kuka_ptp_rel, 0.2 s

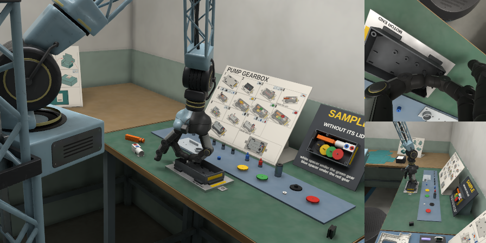R joints 33 41 23 124 -33 21 -87, 566 -101 41, 0 6 -100, -23 97 6, 0, tips 0 -12 157, 30 95 176, 0 8 159, -30 99 175. Torso joints 539. Camera -465 -759 579, 79 53 -32, 57 -82 5

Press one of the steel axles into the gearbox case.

PTP_REL {A1 0.47, A2 -0.57, A3 0.51, A4 0.17, A5 0.28, A6 0.44, A7 -0.27}
GRIP(0.5)
SET_thumb({thumb_x 0.0, thumb_y -9.1, thumb_z 3.8})
SET_middle({middle_x 0.0, middle_y 14.0, middle_z 6.7})
